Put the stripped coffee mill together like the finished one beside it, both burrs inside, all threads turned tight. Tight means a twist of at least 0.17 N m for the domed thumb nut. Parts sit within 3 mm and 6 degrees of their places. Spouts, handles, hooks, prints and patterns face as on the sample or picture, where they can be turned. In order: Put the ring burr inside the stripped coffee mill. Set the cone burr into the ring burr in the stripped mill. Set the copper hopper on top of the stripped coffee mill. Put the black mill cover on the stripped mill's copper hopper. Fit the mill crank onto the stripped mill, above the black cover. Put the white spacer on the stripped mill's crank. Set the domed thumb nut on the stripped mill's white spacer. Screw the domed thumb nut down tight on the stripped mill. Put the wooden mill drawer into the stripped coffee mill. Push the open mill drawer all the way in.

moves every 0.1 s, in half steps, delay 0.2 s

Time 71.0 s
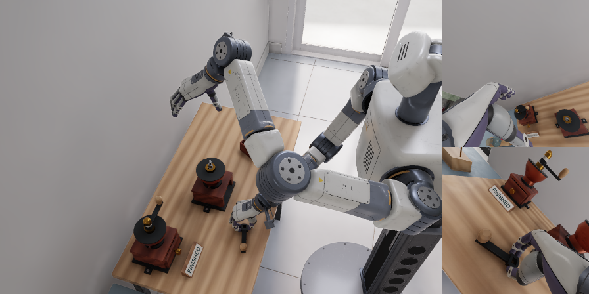C549 R503829439500600500400500505021t515527624i523563625m507562625r490540563l479539557e582793500 L474696459500600500600500493096t515512623i521394624m504394625r487393622l472396602e524681385

R500478500r500500497l500500498
R500452500500496500500r500501497l500500498
R500428500500488500500e475490512
R499420501500478500500e466486520
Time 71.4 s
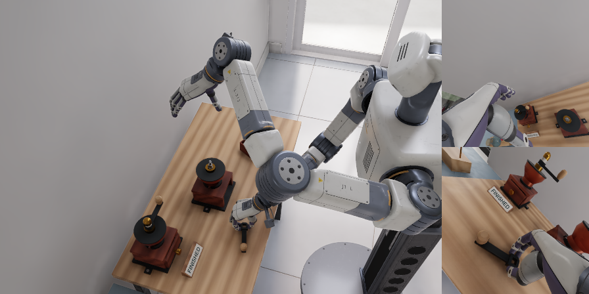C549 R503825439500600500400500504021t515526624i524562625m506562625r490540559l479540554e582792500 L474696459500600500600500493096t515512623i521394624m504394625r487393622l472396602e524681385

R496426504501470499500m500490497r500501498l500501498e464482526
R494434509503464497500e464478532
R490438513503462497500e459472539
R486442517501462499500m499490496r499501499l500501499e455466549
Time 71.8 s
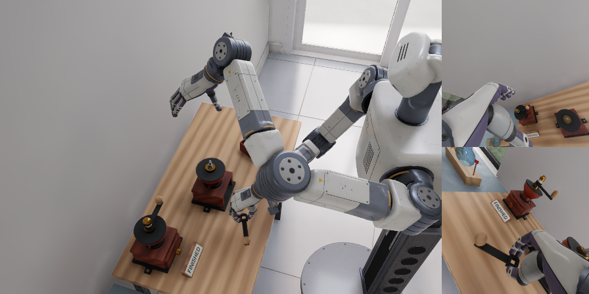C549 R503811440500600501401501488021t515526624i524562625m506562625r490541557l479540552e576790503 L474696459500600500600500493096t515512623i521394624m504394625r487393622l472396602e524681385

R483448523500462497500
R479452530500462497500
R476454536501462499500
R471458541501462499500
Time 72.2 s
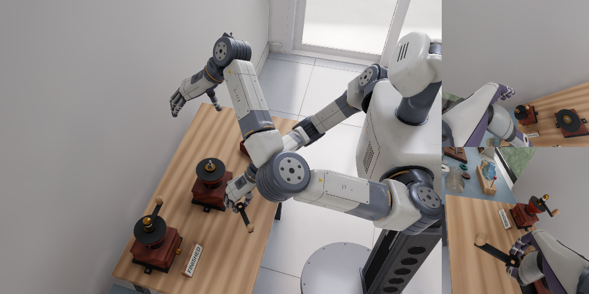C549 R499798445501600503409503458021t515526624i524562625m506562625r490542556l478542551e566782515 L474696459500600500600500493096t515512623i521394624m504394625r487393622l472396602e524681385

R469460546501462499500
R468462547501462499500
R467462549503462497500
R468462547501462496500
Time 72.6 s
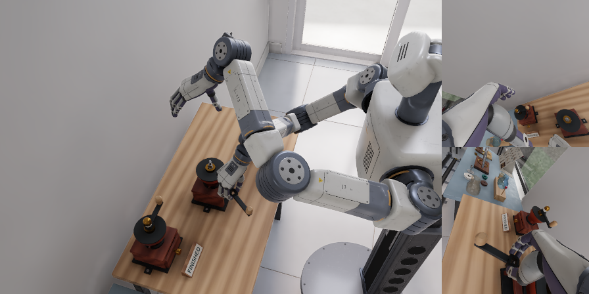C549 R493790454501600505425504434021t515526624i524562625m506562625r490542556l478542551e560774523 L474696459500600500600500493096t515512623i521394624m504394625r487393622l472396602e524681385

R468462547500462497500
R468462547501462499500
R467462549501462499500
R468462547501462499500
